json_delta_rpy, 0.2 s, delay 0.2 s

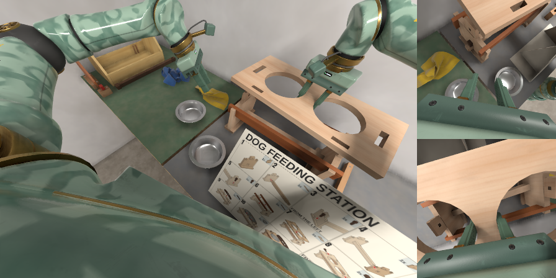R 564 -107 261, 0 2 -100, 41 91 2, 39. L 504 221 262, 14 -45 -88, -94 -34 2, 38. Base. Camera 125 30 573, 48 23 -84, 43 -90 0

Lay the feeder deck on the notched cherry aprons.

{"right": {"position": {"x": 1.0, "y": 0.9, "z": -15.6}, "rotation": {"roll": -0.4, "pitch": 0.1, "yaw": 1.3}, "grip": 0.27}}
